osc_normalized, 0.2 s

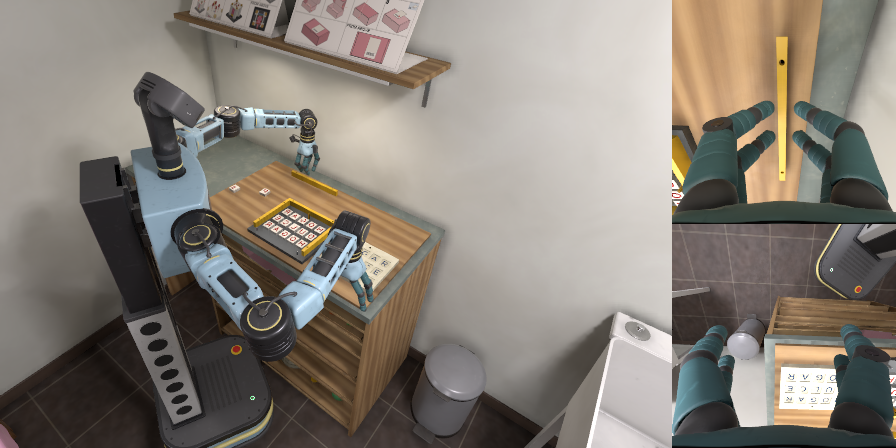R 392 -343 163, 0 0 -100, -50 86 0, 112, tips 19 -66 131, 19 66 131, -19 66 131, -19 -66 131. L 590 384 79, 0 0 -100, 89 46 0, 19, tips 19 18 131, 19 -18 131, -19 -17 131, -19 18 131. Base. Camera 26 -937 967, 37 68 -64, 90 -44 5

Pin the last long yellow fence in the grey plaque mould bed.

[0.000, 0.000, 0.000, 0.000, 0.000, 0.000, -1.00, 0.000, 0.000, 0.000, 0.000, 0.000, 0.000, 0.000, 0.000, 0.000, 0.000, 0.000, 0.000, 0.000, 0.000, 0.000, -0.004, 0.005, -0.001, 0.66, 0.000, 0.000, 0.000, 0.000, 0.000, 0.000, 0.000, 0.000, 0.000, 0.000, 0.000, 0.000, 0.000, 0.000, 0.000]
